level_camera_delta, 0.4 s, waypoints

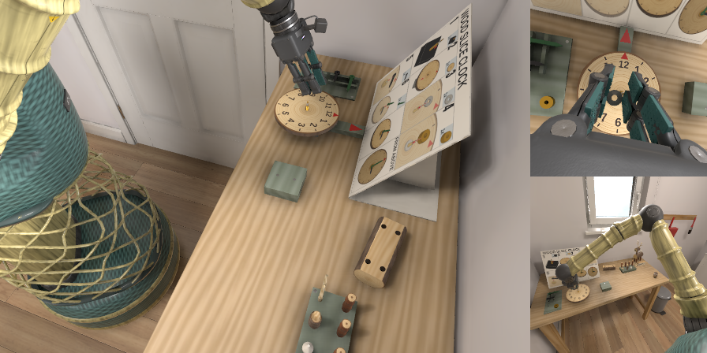R 102 569 694, 44 87 -22, -45 0 -89, 23. Base. Camera 687, -2 81 59, 100 3 0

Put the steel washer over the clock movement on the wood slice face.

R494501483500502501477 B500500500
